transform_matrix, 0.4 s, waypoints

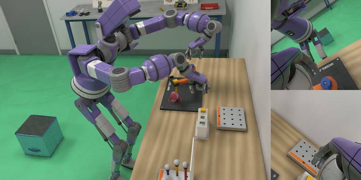R 622 -32 190, 0 0 -100, 94 35 0, 38, tips 15 20 124, 24 74 126, 6 73 125, -10 40 66. L 495 298 206, 0 0 -100, 93 37 1, 44, tips 15 -17 124, 24 -77 125, 6 -77 125, -10 -40 66. Base. Camera 957 -1116 970, -46 70 -55, 87 48 -12
right matrix: -0.349 0.937 -0.001 0.622 0.937 0.349 0.004 -0.032 0.004 0.000 -1.000 0.190; gripper: 0.038; thumb: 0.015 0.020 0.124; index: 0.024 0.074 0.126; middle: 0.006 0.073 0.125; ring: -0.010 0.040 0.066
left matrix: -0.368 0.930 0.005 0.495 0.930 0.368 0.004 0.298 0.002 0.006 -1.000 0.206; gripper: 0.044; thumb: 0.015 -0.017 0.124; index: 0.024 -0.077 0.125; middle: 0.006 -0.077 0.125; ring: -0.010 -0.040 0.066
base: 0.000 0.000 0.000

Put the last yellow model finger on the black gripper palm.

right matrix: -0.267 0.964 0.002 0.655 0.964 0.267 -0.006 -0.051 -0.006 0.000 -1.000 0.153; gripper: 0.039; ring: -0.010 0.040 0.065
left matrix: -0.368 0.930 0.004 0.495 0.930 0.368 0.003 0.299 0.002 0.005 -1.000 0.206; index: 0.023 -0.077 0.125; middle: 0.006 -0.076 0.125; ring: -0.010 -0.041 0.066
